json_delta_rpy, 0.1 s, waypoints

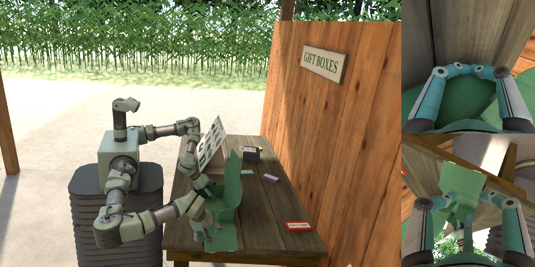R 393 -418 103, 37 39 -84, -89 41 -20, 50, tips 0 -33 147, 28 17 147, -28 16 147. L 494 -39 21, 63 -4 -77, 68 51 53, 5, tips 0 11 142, 6 1 140, -12 -6 144. Base. Camera 168 -1367 904, 17 92 -36, 99 -16 5

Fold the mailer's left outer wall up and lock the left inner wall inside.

{"right": {"position": {"x": 1.2, "y": -0.8, "z": -0.1}, "rotation": {"roll": -0.1, "pitch": 0.6, "yaw": 0.0}, "thumb": {"thumb_x": 0.0, "thumb_y": -0.1, "thumb_z": 0.0}, "index": {"index_x": -0.6, "index_y": -0.2, "index_z": 0.0}, "middle": {"middle_x": 0.6, "middle_y": -0.8, "middle_z": 0.0}}, "left": {"position": {"x": -1.9, "y": 3.2, "z": -16.3}, "rotation": {"roll": 1.0, "pitch": -3.7, "yaw": 0.2}, "grip": 0.00, "thumb": {"thumb_x": 0.0, "thumb_y": -12.5, "thumb_z": -7.8}, "index": {"index_x": -15.8, "index_y": 4.4, "index_z": -11.7}, "middle": {"middle_x": 23.4, "middle_y": 12.5, "middle_z": -16.7}}, "base": {"forward": -0.3, "left": 0.3, "turn_left": 0.1}}
